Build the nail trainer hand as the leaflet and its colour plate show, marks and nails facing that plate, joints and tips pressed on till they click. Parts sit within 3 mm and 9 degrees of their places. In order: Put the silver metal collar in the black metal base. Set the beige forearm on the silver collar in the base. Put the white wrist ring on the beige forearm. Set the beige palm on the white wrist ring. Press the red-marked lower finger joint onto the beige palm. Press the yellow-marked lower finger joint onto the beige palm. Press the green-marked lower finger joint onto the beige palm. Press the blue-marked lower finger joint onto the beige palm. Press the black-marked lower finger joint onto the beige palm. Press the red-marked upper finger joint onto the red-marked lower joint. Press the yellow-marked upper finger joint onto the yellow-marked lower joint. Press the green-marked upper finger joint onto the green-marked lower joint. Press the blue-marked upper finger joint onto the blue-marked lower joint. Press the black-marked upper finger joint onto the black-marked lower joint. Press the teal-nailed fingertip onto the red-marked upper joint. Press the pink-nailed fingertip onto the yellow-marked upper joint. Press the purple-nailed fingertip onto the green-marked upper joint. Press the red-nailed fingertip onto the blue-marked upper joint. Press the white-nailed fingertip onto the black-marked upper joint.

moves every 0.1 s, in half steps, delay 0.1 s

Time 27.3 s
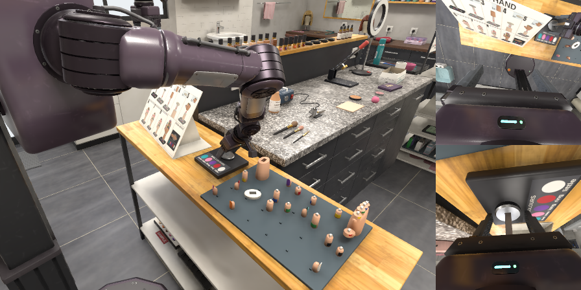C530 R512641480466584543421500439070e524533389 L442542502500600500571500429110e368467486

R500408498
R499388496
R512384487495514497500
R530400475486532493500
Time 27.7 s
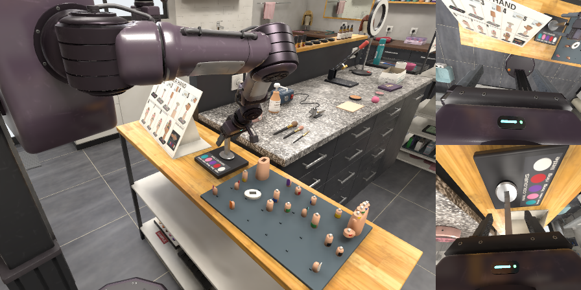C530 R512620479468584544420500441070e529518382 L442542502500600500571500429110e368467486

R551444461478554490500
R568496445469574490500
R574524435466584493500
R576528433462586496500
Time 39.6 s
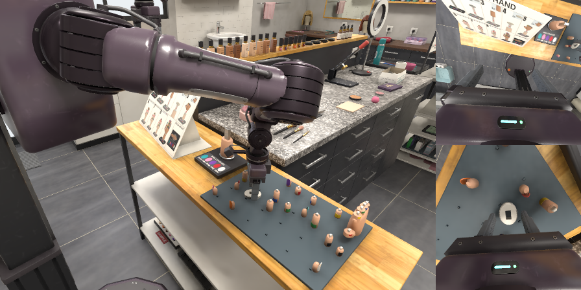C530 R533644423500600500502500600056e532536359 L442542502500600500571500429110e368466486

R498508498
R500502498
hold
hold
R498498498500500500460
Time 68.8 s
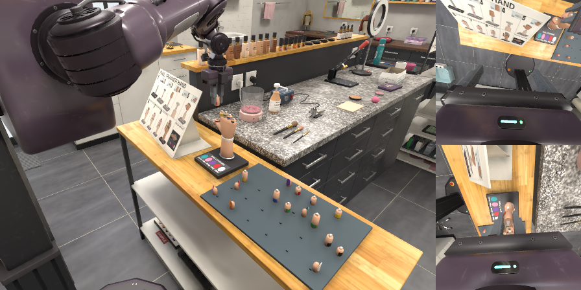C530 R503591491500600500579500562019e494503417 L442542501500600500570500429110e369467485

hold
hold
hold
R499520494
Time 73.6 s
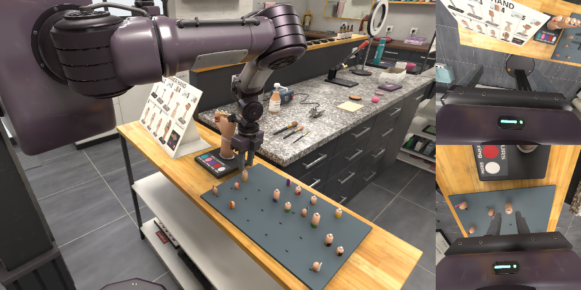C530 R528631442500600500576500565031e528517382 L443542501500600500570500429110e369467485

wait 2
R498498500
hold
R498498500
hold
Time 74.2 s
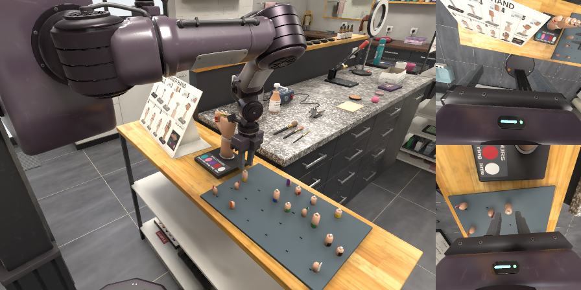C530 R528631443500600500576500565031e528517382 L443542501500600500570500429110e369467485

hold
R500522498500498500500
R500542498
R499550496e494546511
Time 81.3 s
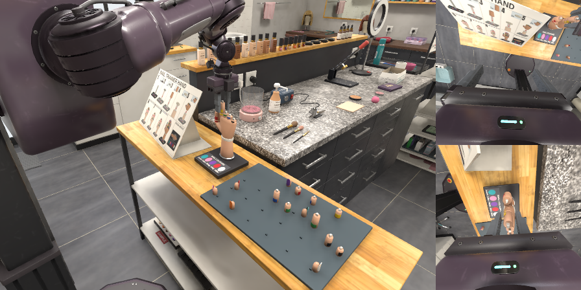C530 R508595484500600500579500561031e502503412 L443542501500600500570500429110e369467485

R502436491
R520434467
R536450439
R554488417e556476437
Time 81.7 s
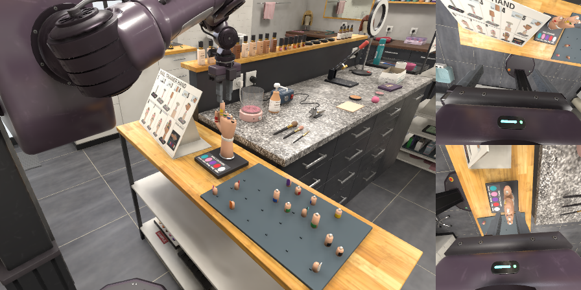C530 R512583479501600500579500561031e507495405 L442542502500600500570500429110e369467485

R564526407e563494430
R565542403500498500500e561508428
R563544403e554512427
R562542405500498500500e546514429
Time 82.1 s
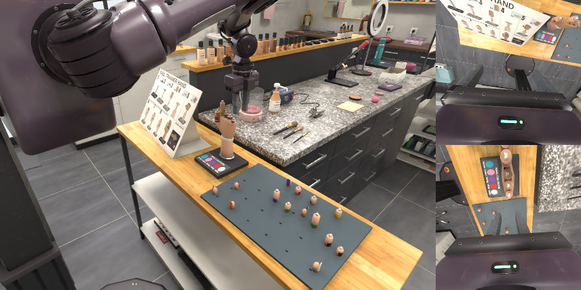C530 R526590458501600500579499562031e521495387 L443542501500600500570500429110e369467485

R563542403e539514431
R563544403e538530427
R564542405500498500500e534538429
R563542403e530542426
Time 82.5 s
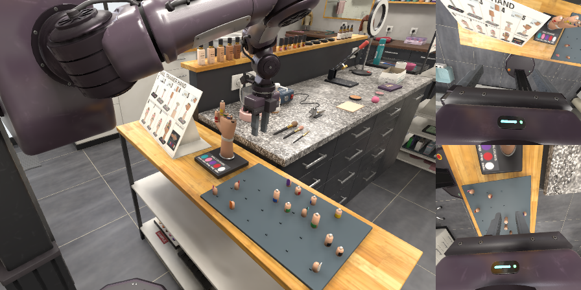C530 R540600438500600500578500563031e530500369 L442542501500600500570500429110e368467485

R565542403e522540430
R564544405500498500500e516542431
R564542405e511540434
R562542405
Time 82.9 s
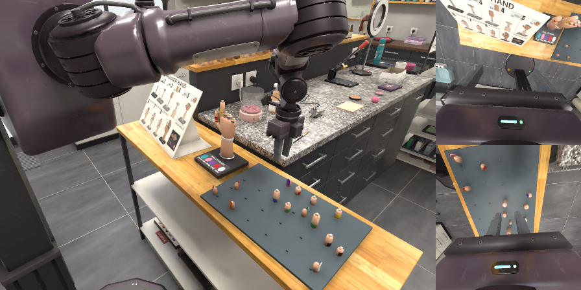C530 R555610416500600500577500564031e534508352 L443542501500600500570500429110e369467485

R562542407e502534449
R561542410500498500500
R558542414
R547544431e500532480
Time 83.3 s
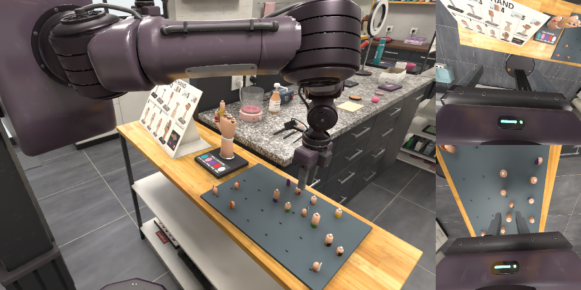C530 R569619397500600500576500565031e533515341 L443542501500600500570500429110e369467485

R532548448e502534491
R516544470
R504532491
R498514500
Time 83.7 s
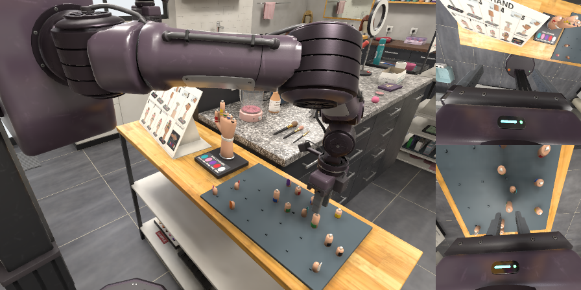C530 R574629389500600500576500565031e533520340 L443542501500600500570500429110e369467485

R496502501
hold
hold
hold
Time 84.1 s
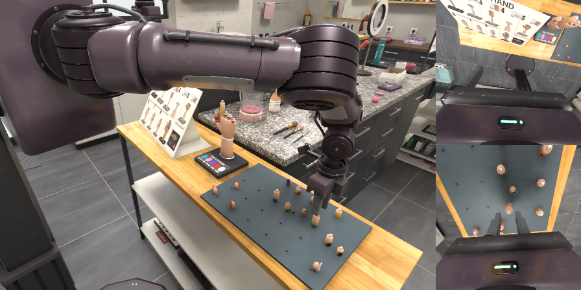C530 R574630389500600500576500565031e533521340 L443542501500600500570500429110e369467485

hold
R496498503
R495496505
hold
hold
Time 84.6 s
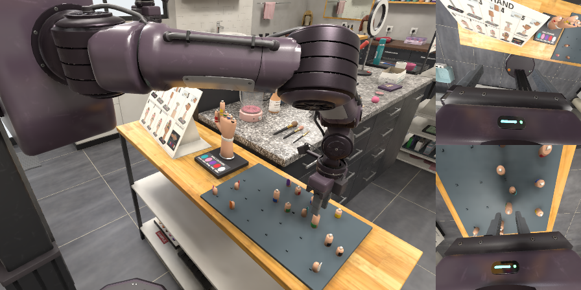C530 R574630390500600500576500565031e533520340 L443542501500600500570500429110e369467485

hold
R498522500
R498546500500498500500
R498552500
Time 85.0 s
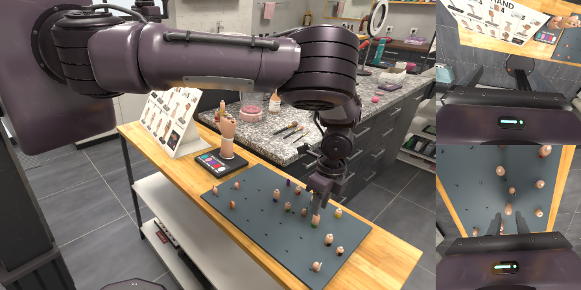C530 R574633390500600500576500565031e534523342 L443542501500600500570500429110e369467485

R498546500
R498536498
R496526499
R496512499
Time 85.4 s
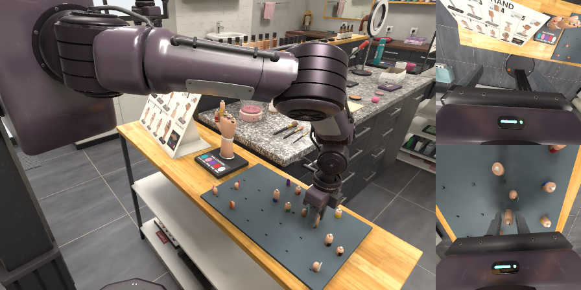C530 R574643390500600500576500565031e534528346 L443542501500600500570500429110e369467485

hold
hold
hold
R498498500500500500469
hold
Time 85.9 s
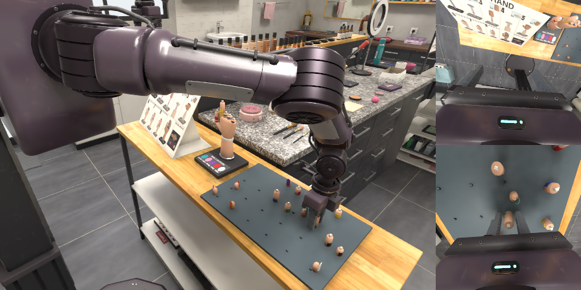C530 R574644390500600500576500565031e534528346 L443542501500600500570500429110e369467485

R498498498
hold
hold
hold
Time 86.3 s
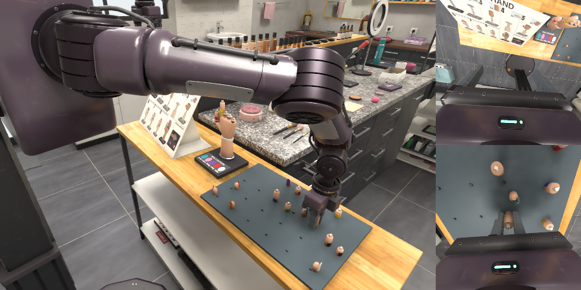C530 R574644390500600500576500565018e534528346 L443542501500600500570500429110e369467485

R498478500
R496446501
R486418513
R472402532e502452491
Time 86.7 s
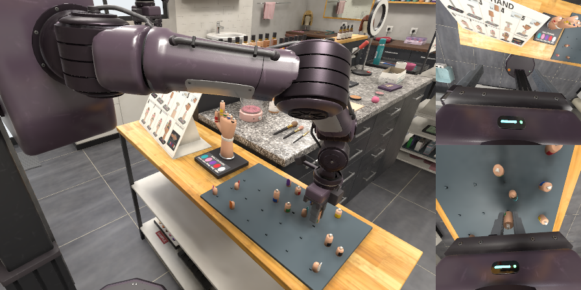C530 R573634391500600501576500565018e534523342 L443542501500600500570500429110e369467485

R457406558498502500500
R441426580
R432444594
R432450596500502500500
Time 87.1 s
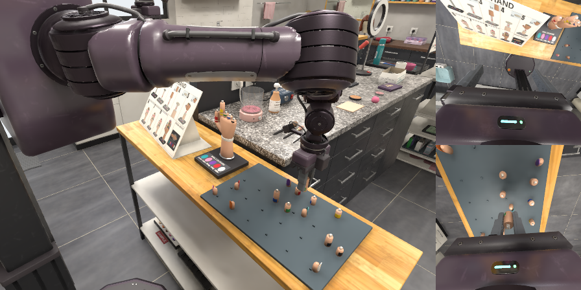C530 R562617408500600500576500564018e534516346 L443542501500600500570500429110e369467485

R432450596
R430450594e497478572
R428450595
R430450594500502500500e485472587
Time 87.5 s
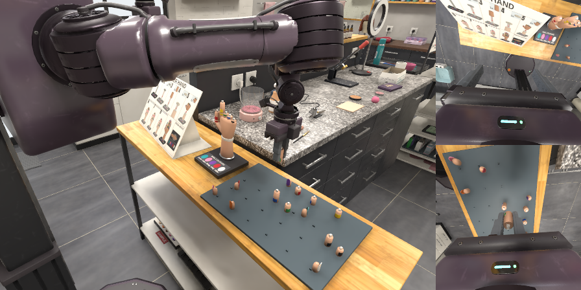C530 R547607429500600500577500564018e533512360 L443542501500600500570500429110e369467485

R432450594e478466590
R432450594e469460594
R432452594500502500500e460464594
R432452594e450464594
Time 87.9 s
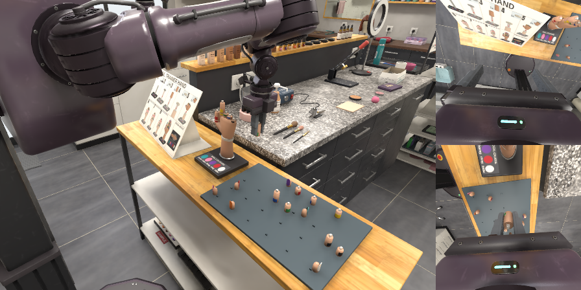C530 R532596450500600500578500562018e527503380 L443542501500600500570500429110e369467485

R431450592e444470591
R433450590e436472587
R440456582502502500500e431476582
R449462570e435486569
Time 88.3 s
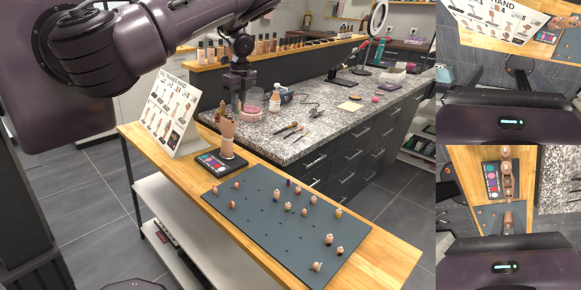C530 R518586471500600500579500562018e514496398 L442542501500600500570500429110e369467485

R460470553
R472480534
R485488517
R495494503
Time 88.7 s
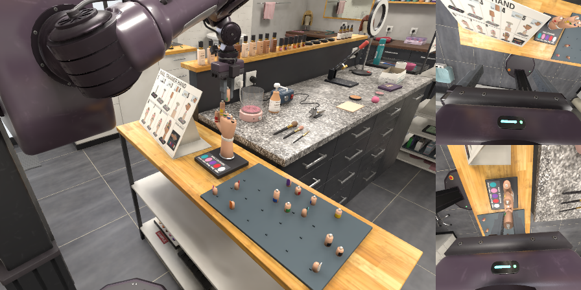C530 R511581480501600500579500561018e506496406 L442542501500600500570500429110e369467485

hold
hold
hold
hold
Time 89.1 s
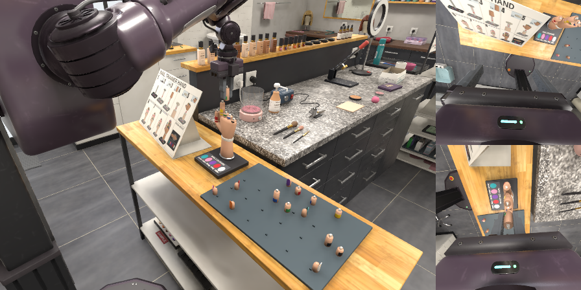C530 R511581480500600500579499562018e506495406 L442542501500600500570500429110e369467485

hold
R501500494
R502500491
hold
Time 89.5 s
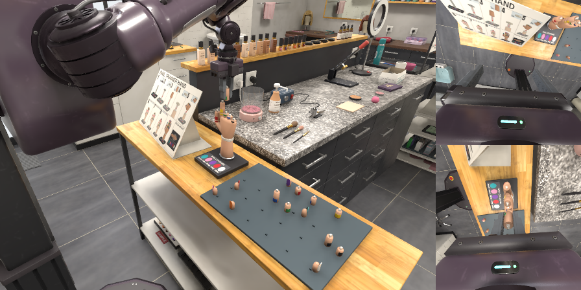C530 R511581480501600500579500562018e506495406 L442542501500600500570500429110e369467485

hold
hold
R499518496
R500536498500498500500
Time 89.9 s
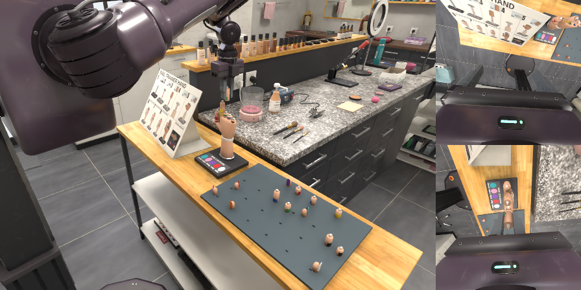C530 R512583480501600500579499562018e506496406 L442542501500600500570500429110e369467485

R499540496
R499532496500498500500
R499526496
R499520496
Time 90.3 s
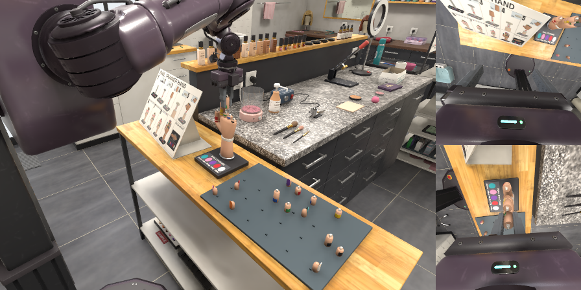C530 R512590480500600500578500563018e507501407 L443542501500600500570500429110e369467485

R499516494
R499512496
R501508496
hold
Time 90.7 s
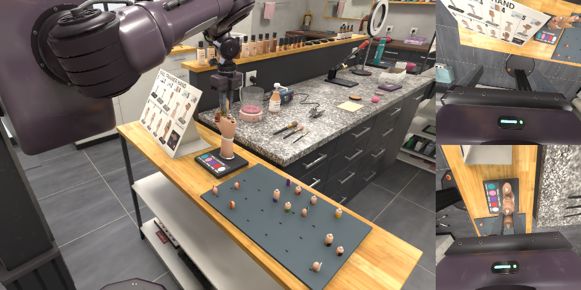C530 R511593480500600500578500563018e507502408 L442542501500600500570500429110e369467485

hold
R501510494
R501516494
R499518494
R501520494
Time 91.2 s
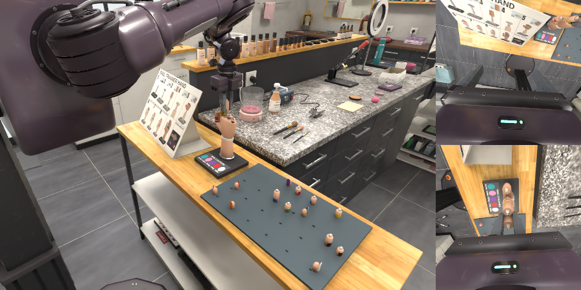C530 R511593480500600500578499563018e507503408 L442542501500600500570500429110e369467485

R501518494
hold
hold
R501508494498500500512
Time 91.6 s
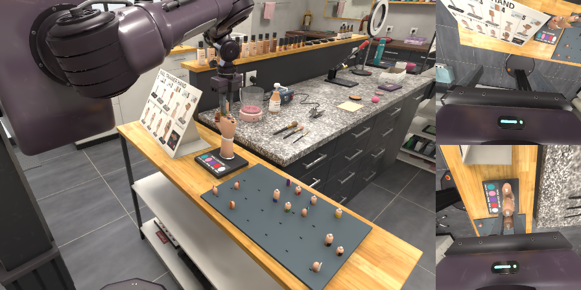C530 R511594480501600500578499563018e507503408 L442542501500600500570500429110e369467485

R501502494
R501500494
hold
hold
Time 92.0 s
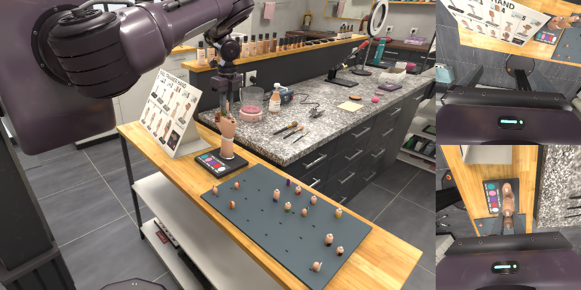C530 R512594480500600499578500563030e507503408 L443543502500600500570500429110e369467485

R499494494
R497466496
R499438494
R507426482e501458484
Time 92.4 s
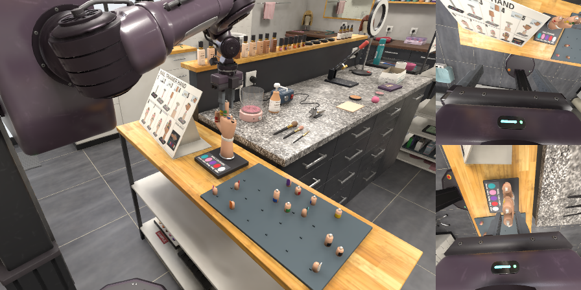C530 R512588480500600500578500563030e507500407 L442542501500600500570500429110e369467485

R517436466e510454471
R535486442e534478456
R551538420500498500500e555504441
R555562411e558518437
